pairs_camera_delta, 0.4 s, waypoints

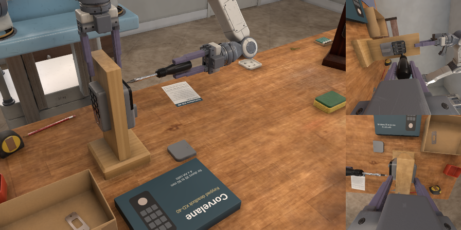R -161 -114 749, 0 80 60, -86 31 -41, 56. L 13 -131 890, -86 31 -41, -3 -83 -56, 33. Camera 649, -1 -80 -60

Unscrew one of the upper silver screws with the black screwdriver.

R: position x=+0 y=+7 z=+5 rotation rx=+0.0 ry=+0.0 rz=+0.0 grip=-40 | L: position x=+0 y=+0 z=+0 rotation rx=+0.0 ry=+0.0 rz=+0.1 grip=-10
